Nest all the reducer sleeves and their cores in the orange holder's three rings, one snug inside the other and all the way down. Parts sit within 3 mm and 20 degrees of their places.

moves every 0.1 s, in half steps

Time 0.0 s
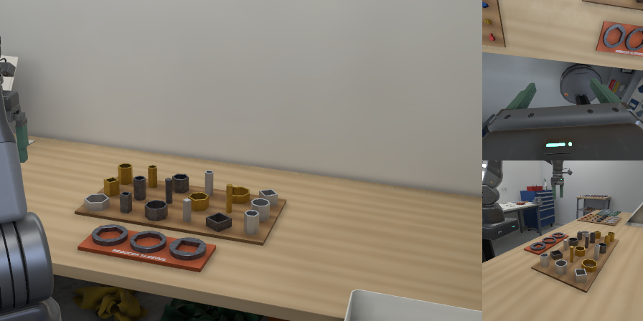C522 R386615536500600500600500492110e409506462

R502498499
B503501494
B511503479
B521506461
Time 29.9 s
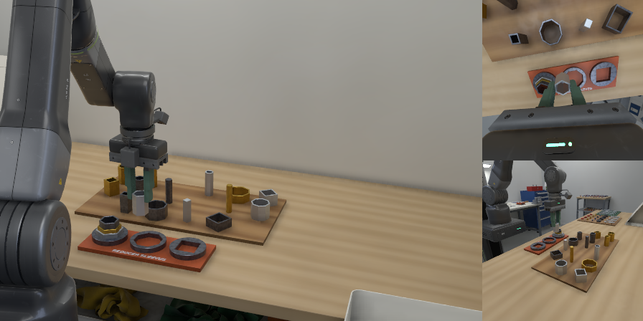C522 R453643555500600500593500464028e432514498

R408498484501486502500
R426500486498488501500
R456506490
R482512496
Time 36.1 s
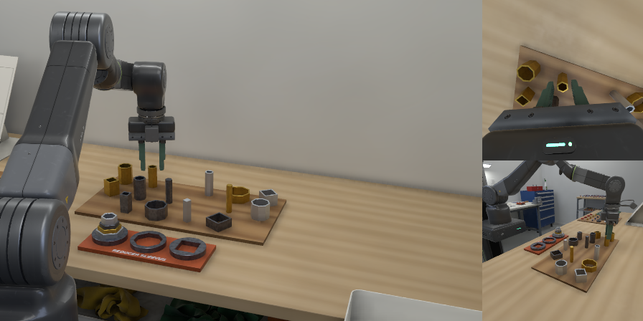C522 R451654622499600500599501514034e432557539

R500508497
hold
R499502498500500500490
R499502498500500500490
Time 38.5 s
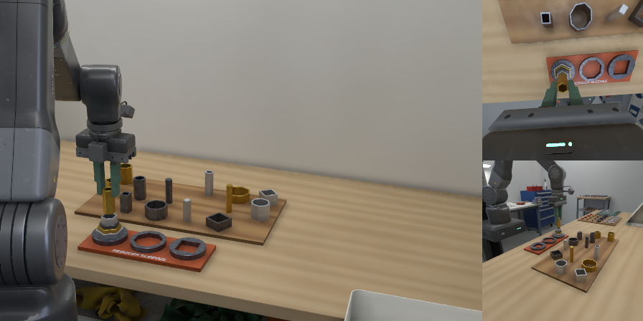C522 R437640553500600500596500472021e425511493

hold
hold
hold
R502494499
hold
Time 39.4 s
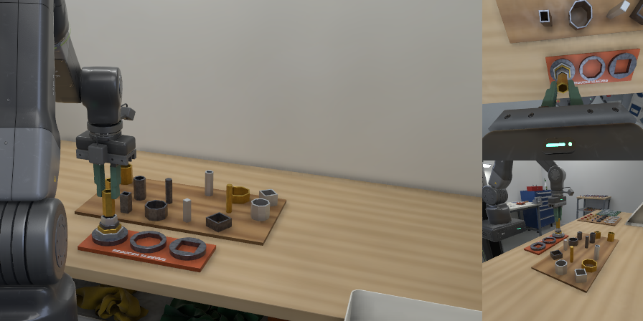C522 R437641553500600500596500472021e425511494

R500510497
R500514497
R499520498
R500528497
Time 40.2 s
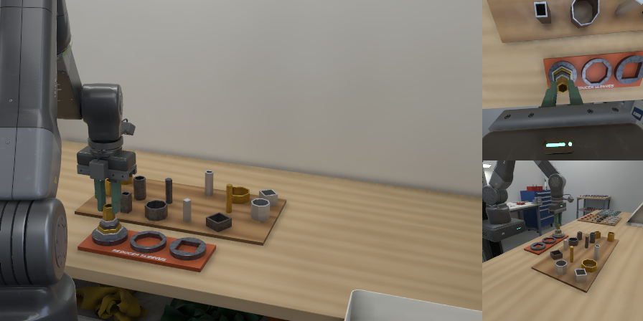C522 R437649553500600500596500473021e425515501

R500530497
R500526497
R500522497
R500518497
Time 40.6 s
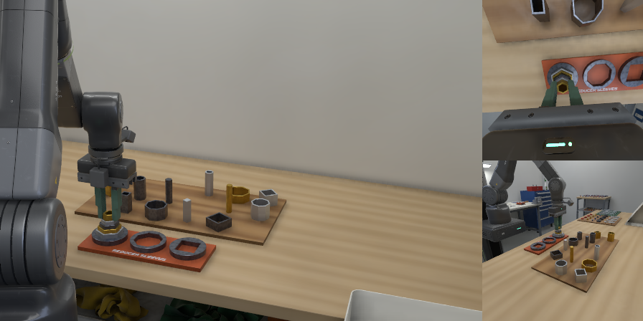C522 R437653553500600500596500472021e424517503

hold
hold
R500508497500500500510
R500498497500500500513
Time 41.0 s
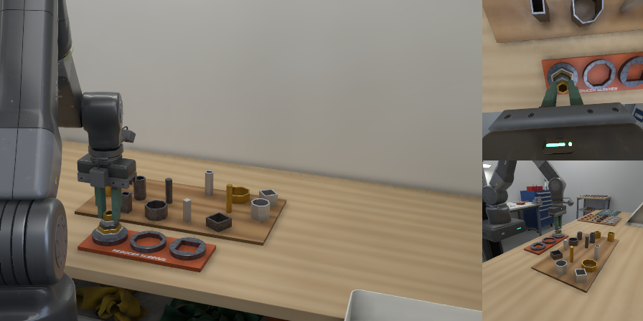C522 R437653553500600500596500472021e424517503

hold
R500496497
hold
R499496498
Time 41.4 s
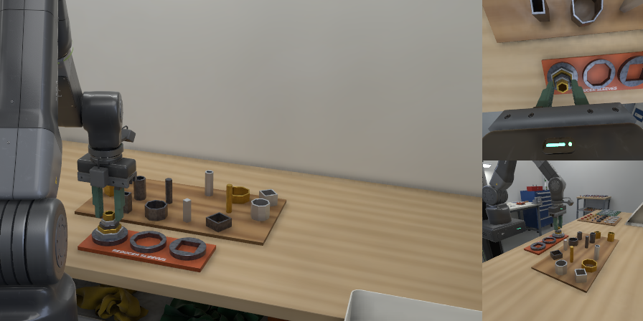C522 R437653552500600500596500472034e424517503

R501484502
R506472508500502500493
R517466527500508500500
R531470551500516500500
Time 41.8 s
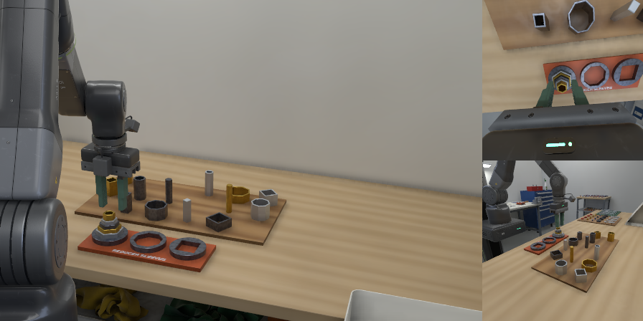C522 R439647557500600500595500469034e425515501

R545482574500520500500
R552494588500524500500
R554500594500526500500
R555500596502526499500
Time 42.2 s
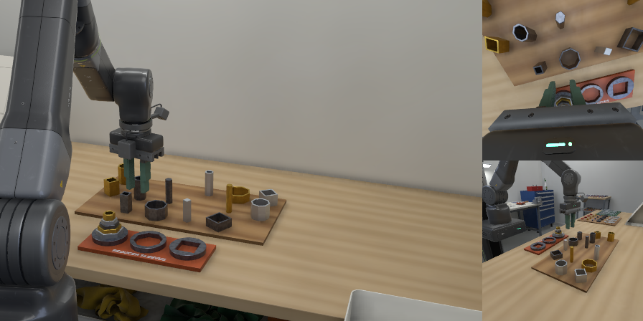C522 R450646576500600500588500452027e431522510

R554498594502526499500
R552498591502526499500
R547498580502522499500
R538500564501518502500
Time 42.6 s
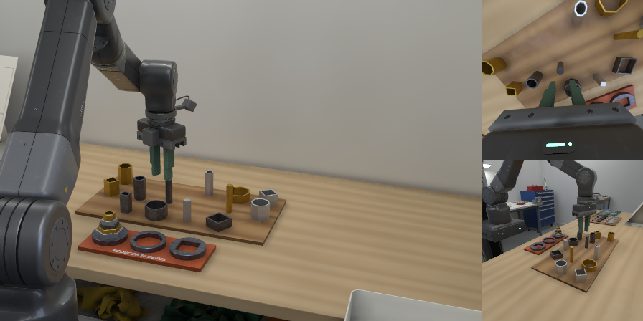C522 R461646594500600500578500437027e436532521

R522506538501510502500
R510512515502504499500
R502508503
hold
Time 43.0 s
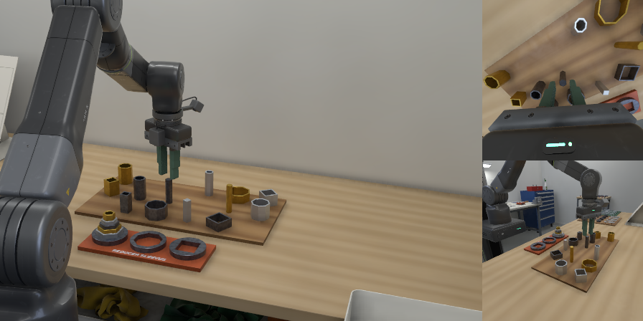C522 R463648598500600500576500435027e438537525

hold
hold
R500508497
R500518497
R500524497
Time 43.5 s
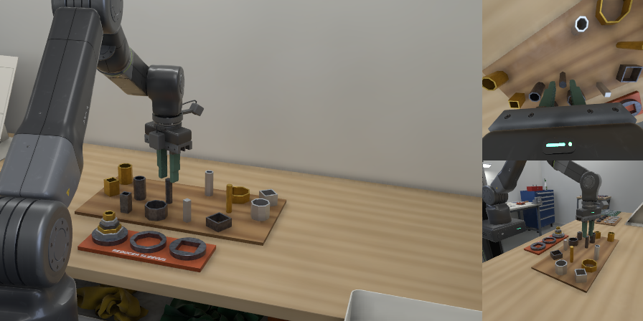C522 R463650598500600500576500435027e438538526

R502522499500500500481
R502514499
R500506497
hold
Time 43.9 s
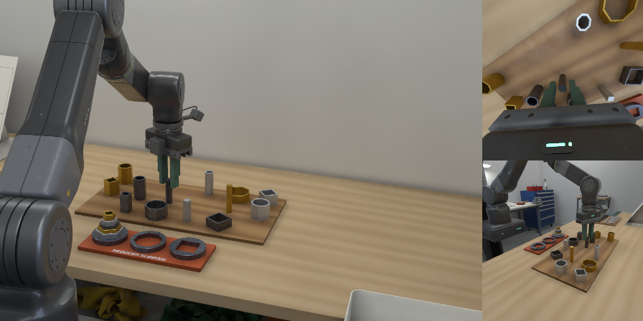C522 R463653598500600500576500435016e439540527

R499500498
R500498500500500500493
hold
R499498498
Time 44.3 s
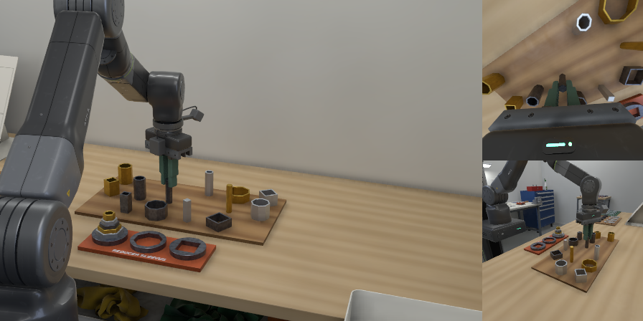C522 R463653598500600500576500435014e439540527

R498492494
R494482487500498500500
R485460472500494500500
R476442456500488500500
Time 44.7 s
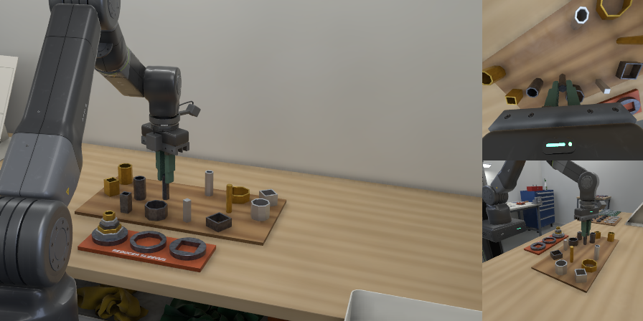C522 R461648594500600500578500437014e438536524

R467430440500484500500
R460432430500482500500
R458448424500480500500
R457468422500480500500
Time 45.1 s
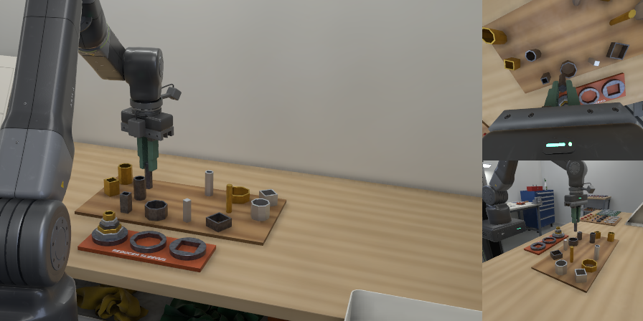C522 R453636580500600501586500449014e433522510

R458484424498480501500
R458494424498480501500
R457498425500480500500
R457498425500480500500
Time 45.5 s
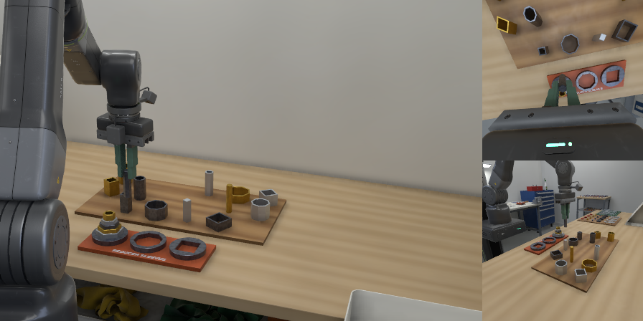C522 R445635566500600501592500460014e428514499

R461498432500482500500
R468500442500484500500
R477500457498490501500
R487502475498494501500
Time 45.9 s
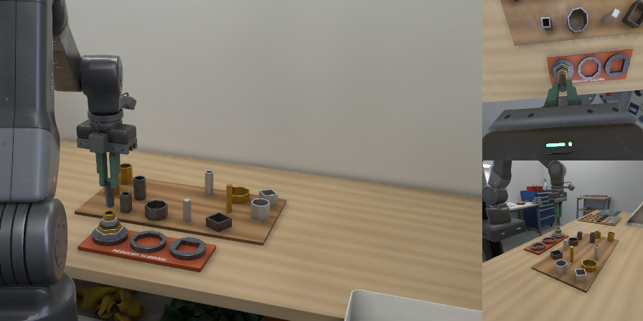C522 R437635553500600500596500471014e425509490

R495508489
R499510496
hold
hold
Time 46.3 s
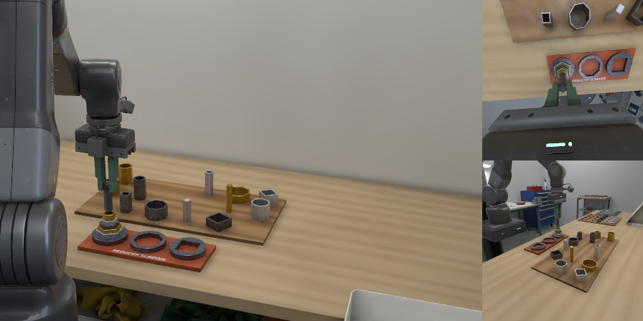C522 R437637552500600500596500472014e425510491

hold
R502502499
R502504499
R500506497
R500508497
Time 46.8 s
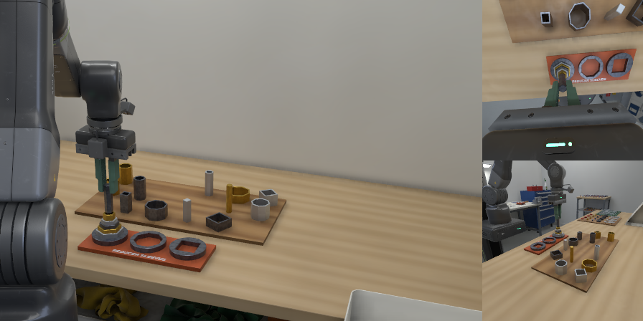C522 R437638553500600500596500472014e425510492

R500512497
R500514497
R499520498
R499530498
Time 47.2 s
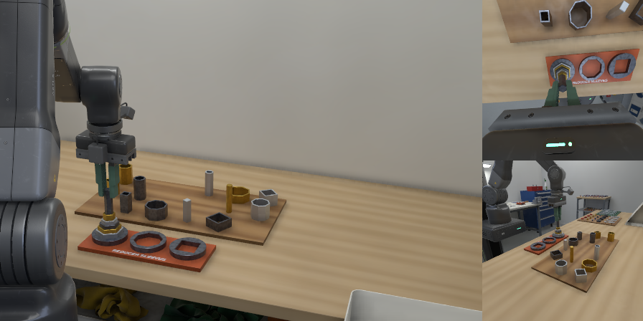C522 R437640552500600500596500472014e425511494

R499538498
R500542497
R500540497
R499536498
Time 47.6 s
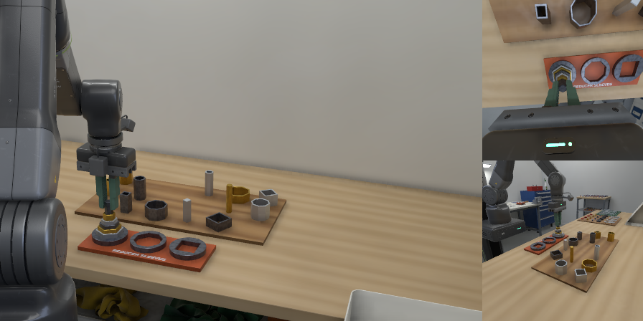C522 R437648552500600500596500472014e425514499

R499530498
R500524497
R500520497
R500516497
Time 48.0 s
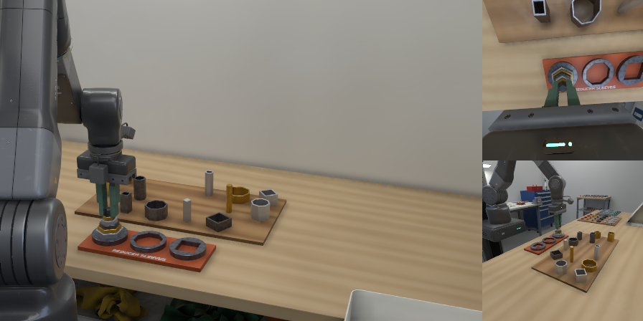C522 R437651553500600500596500472014e424516502

R500518497
hold
hold
R500508497500500500510
R500500497500500500513
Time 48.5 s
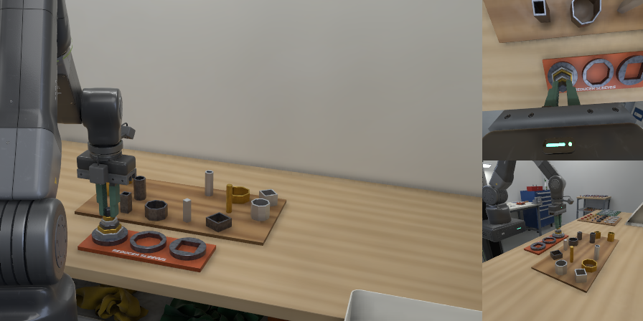C522 R437651553500600500596500472014e424516502

R500498497
hold
hold
R500496497
R500490497
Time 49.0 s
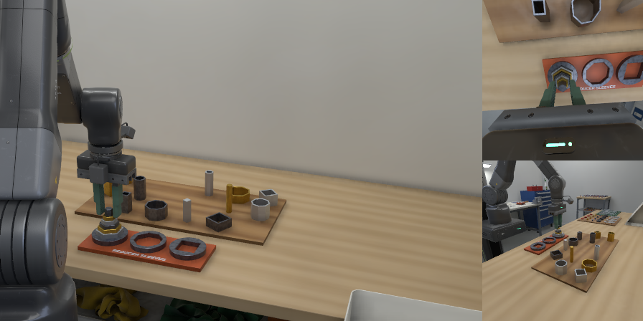C522 R437651552500600500596500472027e424516501

R499482498
R500480500
R502482499500500500480
R502486499
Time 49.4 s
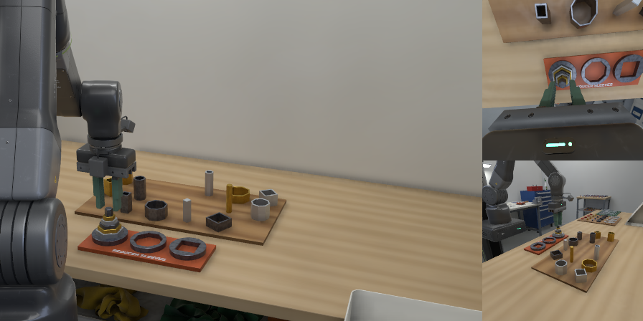C522 R437647552500600500596500472027e425514499

hold
R499496498
R500498497500500500495
hold
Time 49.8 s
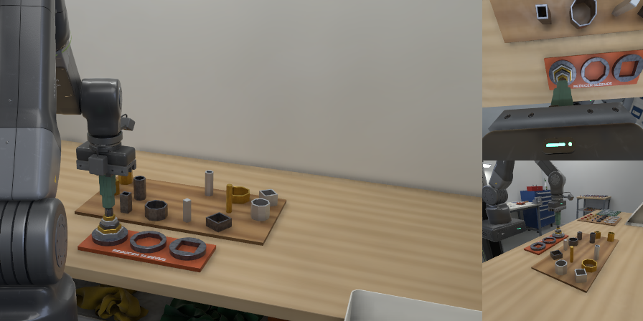C522 R437646552500600500596500472000e425514498

hold
R499502498
R499506498
R502512499
R502514499
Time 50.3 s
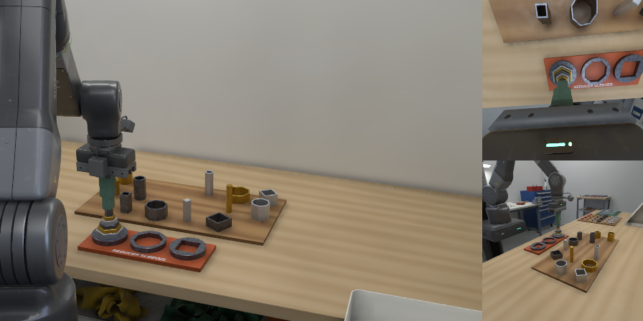C522 R437647552500600500596500472000e425514499

R500518497
R500520497
R502518499
R502518499
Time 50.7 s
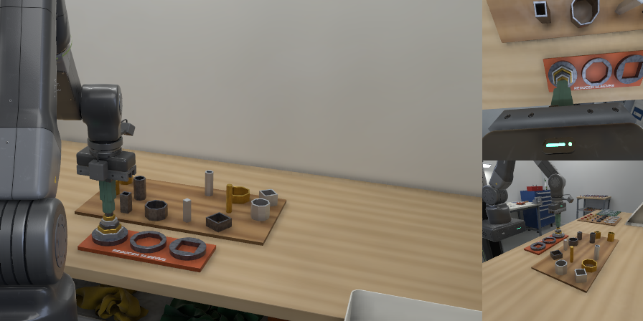C522 R437649552500600500596500472000e424515500

hold
hold
R502508499
R502496499
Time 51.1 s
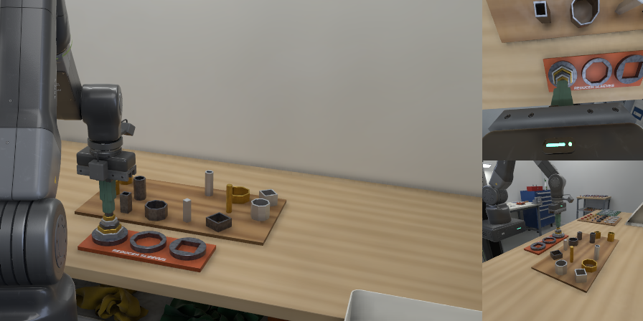C522 R437649552500600500596500472000e424515500

R508482504
R518472512502504499500
R541474530500510500500
R564484548500514500540
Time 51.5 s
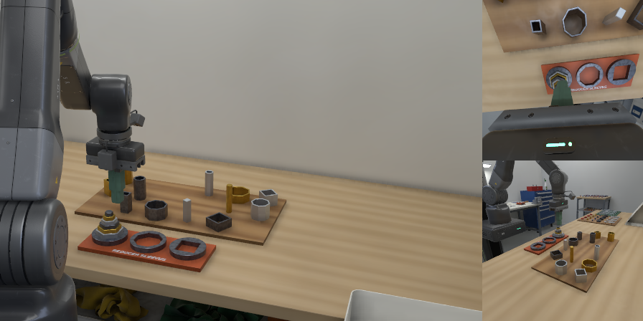C522 R441645556500600500595500469000e427514499

R581494563500516500540
R586498566500518500540
R587498568502518499540
R587498568502518499540
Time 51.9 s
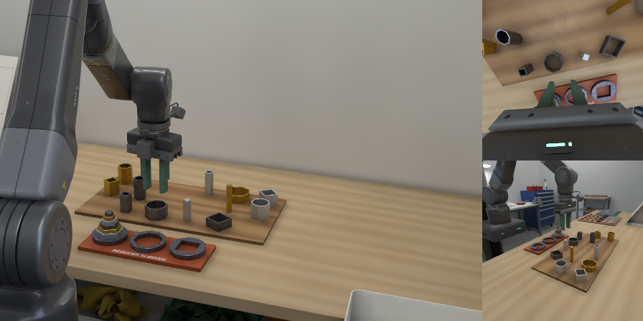C522 R461644572500600500590500456042e436520508

R587498568502518499535
R587498568500518500500
R587498568500518500500
R587498568502518499500
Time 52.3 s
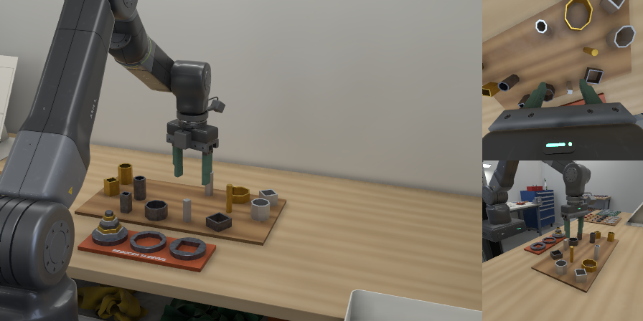C522 R478644585500600500584500445066e446530518

R587498568502518499500
R585502568502518499500
R582514564502518499500
R574528560500516500500
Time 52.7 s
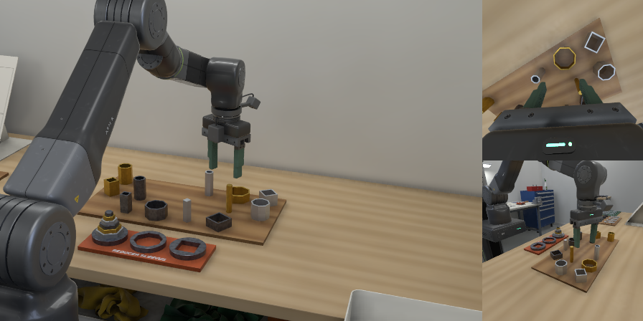C522 R499646601500600500575500434066e456544527

R554548542500512500500
R530560525502506499500
R511548509
R503528500
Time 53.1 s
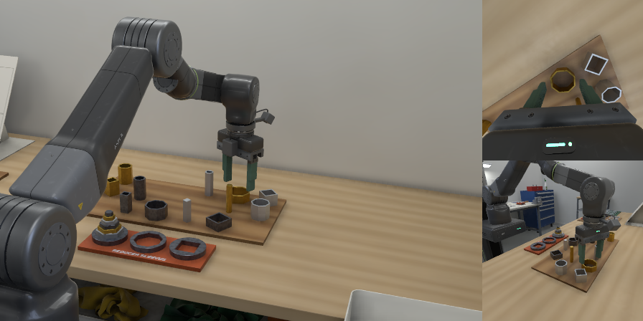C522 R505657606500600500572500430066e461558534

R499512498
hold
hold
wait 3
R497498500
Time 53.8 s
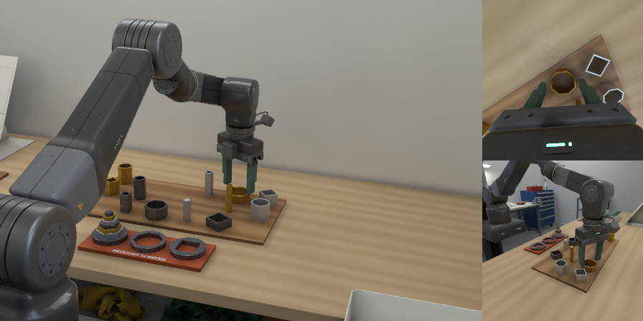C522 R505658606500600500572500431066e462558534

hold
hold
hold
R499508496
R499518496
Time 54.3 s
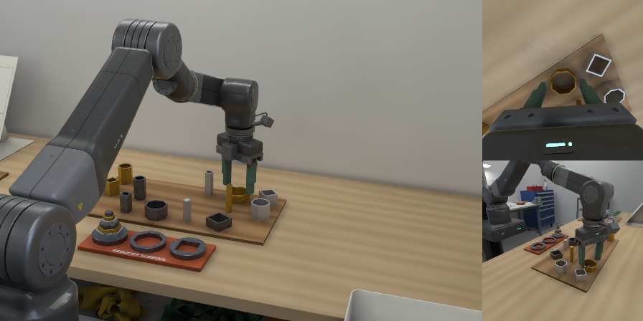C522 R505659606500600500572500431066e461559534

R500522497500502500500
R499520498500502500480
R499516498
R499508498
